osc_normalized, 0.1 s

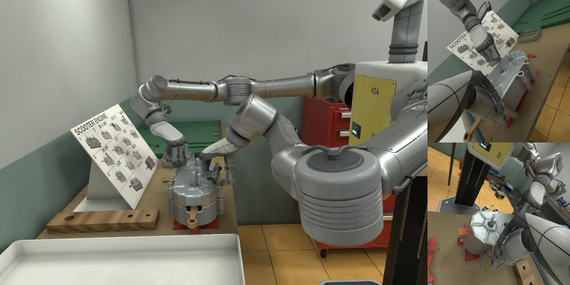R 684 -70 893, 0 -1 -100, -78 63 -1, 1, tips 18 38 122, 19 62 123, 7 47 78, -11 43 70. L 550 74 893, 0 0 -100, -89 46 0, 1, tips 18 -39 122, 18 -65 124, 7 -47 80, -11 -44 71. Base. Camera 546 822 1243, 2 -96 -30, -100 -1 -4

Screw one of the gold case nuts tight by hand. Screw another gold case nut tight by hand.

[0.001, -0.002, 0.000, 0.003, 0.002, -0.319, 1.00, 0.000, 0.000, 0.000, 0.000, 0.000, 0.000, 0.000, 0.000, -0.007, 0.000, 0.000, -0.012, 0.000, -0.005, -0.002, 0.003, 0.000, -0.320, 1.00, 0.001, -0.010, -0.002, 0.003, 0.009, -0.003, 0.000, 0.000, 0.000, 0.000, 0.000, 0.000, 0.000, 0.000, 0.000]
